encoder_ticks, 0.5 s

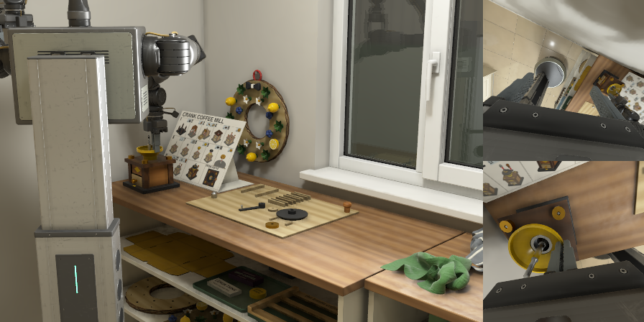R joints 91 7 -120 66 -62 12 25, 609 -131 165, 0 0 -100, -80 -60 0, 3. L joints 155 38 -127 117 -78 47 -151, 409 308 563, -1 0 -100, 79 -61 -1, 110. Torso joints 873. Base. Camera -1752 -443 666, 97 -1 -23, -1 -100 -1
3080,2127,682,2798,1338,2186,2331,3,3814,2476,606,3375,1161,2586,333,110,873,0,0,2048

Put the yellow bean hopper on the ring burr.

3080,2126,682,2798,1338,2186,2331,16,3814,2476,606,3375,1161,2586,333,110,873,0,0,2048
